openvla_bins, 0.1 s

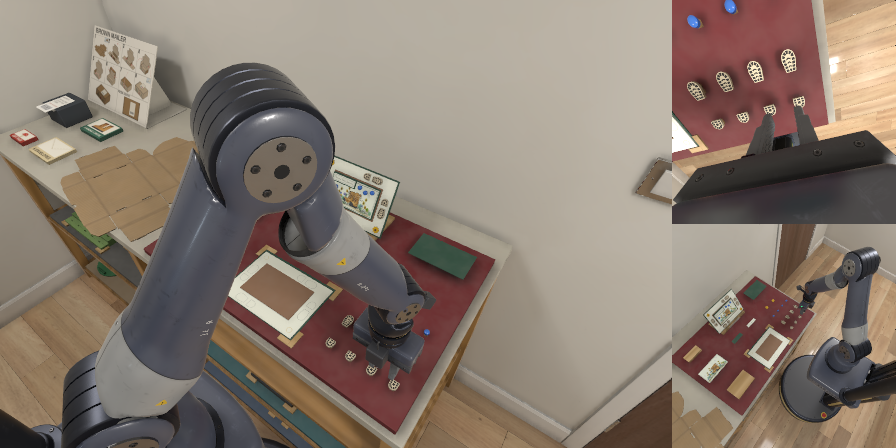R 88 262 721, 1 72 69, 81 40 -43, 31. Base. Camera 764, -1 -72 -69

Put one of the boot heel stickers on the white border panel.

128 128 128 128 128 128 72 128 120 128
